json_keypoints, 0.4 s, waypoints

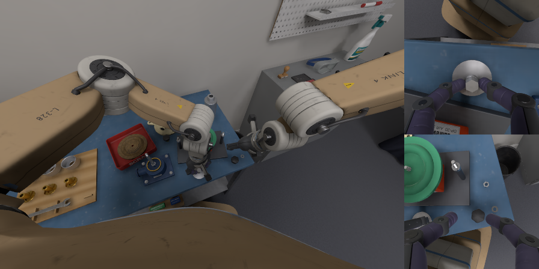R 354 -105 131, 34 19 -92, 20 -97 -12, 39, tips 0 -28 146, 0 28 146. L 289 41 25, 0 0 -100, -55 84 0, 16, tips 0 17 146, 0 -16 146. Base. Head 6 56. Camera 93 7 595, 55 6 -83, 11 -99 0
{"right": {"points": [313.8, -127.5, 241.6, 348.3, -76.6, 134.5, 360.0, -134.0, 127.2], "thumb": [0.0, -28.0, 146.0], "index": [0.0, 27.6, 146.2]}, "left": {"points": [289.6, 41.0, 145.2, 279.3, 55.8, 25.1, 299.2, 25.5, 25.2], "thumb": [0.0, 17.3, 146.3], "index": [0.0, -15.6, 146.5]}, "base": [0.0, 0.0, 0.000], "head": [0.107, 0.978]}

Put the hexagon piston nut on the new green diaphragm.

{"right": {"points": [313.6, -127.5, 241.7, 348.1, -76.5, 134.5, 359.9, -133.9, 127.3], "thumb": [0.0, -27.3, 145.8], "index": [0.0, 27.7, 146.1]}, "left": {"points": [289.3, 41.5, 144.9, 283.7, 49.3, 24.9, 294.6, 32.6, 24.9], "thumb": [0.0, -11.4, 131.2], "index": [0.0, 22.8, 122.5]}, "head": [0.109, 0.977]}
